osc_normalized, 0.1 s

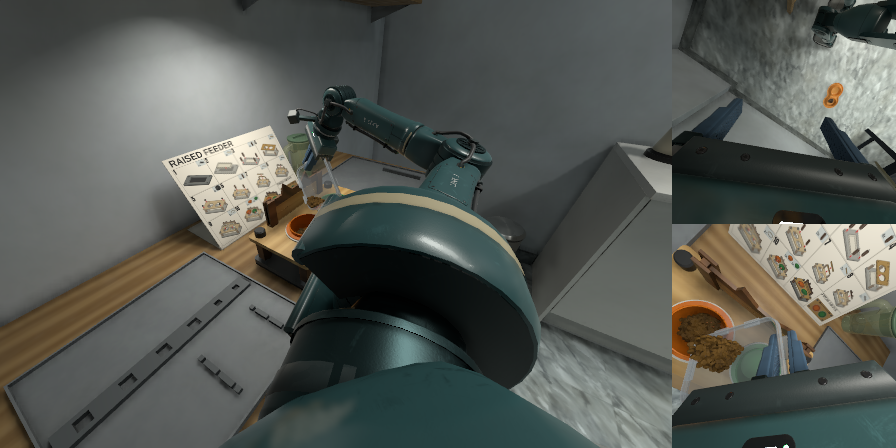R 335 -702 248, 50 -15 -85, 53 -72 44, 12. L 242 410 275, 1 0 -100, -98 -18 -1, 110. Base. Head -73 37. Camera 55 -83 539, 24 -76 -60, -95 -30 0

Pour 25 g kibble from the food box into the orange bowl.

[-0.007, -0.020, 0.001, 0.100, -0.032, 0.000, 0.99, 0.000, 0.000, 0.000, 0.000, 0.000, 0.000, -1.00, 0.000, 0.000, 0.000, 0.000, 0.000]
